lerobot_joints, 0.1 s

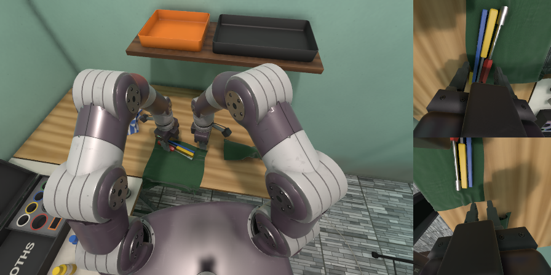R joints -24 14 37 92 0 36 -47, 406 -36 826, 1 0 -100, 94 -33 0, 24. L joints -12 25 29 93 0 33 -110, 443 105 800, 0 0 -100, -84 54 0, 59. Torso joints 596. Base. Head -6 56. Camera 13 -7 1460, 55 -6 -83, -10 -100 0
{"right_j1.pos": -24.0, "right_j2.pos": 14.5, "right_j3.pos": 36.7, "right_j4.pos": 91.9, "right_j5.pos": 0.1, "right_j6.pos": 36.4, "right_j7.pos": -46.8, "right_grip.pos": 25, "left_j1.pos": -12.4, "left_j2.pos": 24.5, "left_j3.pos": 28.8, "left_j4.pos": 93.4, "left_j5.pos": -0.1, "left_j6.pos": 33.5, "left_j7.pos": -110.5, "left_grip.pos": 63, "t1.pos": 596.4, "forward.pos": 0.0, "left.pos": 0.0, "turn_left.pos": 0.0, "pan.pos": -5.7, "tilt.pos": 56.1}

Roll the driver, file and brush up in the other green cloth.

{"right_j1.pos": -24.0, "right_j2.pos": 14.5, "right_j3.pos": 36.7, "right_j4.pos": 91.9, "right_j5.pos": 0.0, "right_j6.pos": 36.5, "right_j7.pos": -46.6, "right_grip.pos": 25, "left_j1.pos": -12.3, "left_j2.pos": 25.9, "left_j3.pos": 29.5, "left_j4.pos": 93.0, "left_j5.pos": 0.2, "left_j6.pos": 31.7, "left_j7.pos": -110.7, "left_grip.pos": 63, "t1.pos": 596.4, "forward.pos": 0.0, "left.pos": 0.1, "turn_left.pos": 0.0, "pan.pos": -5.6, "tilt.pos": 56.1}
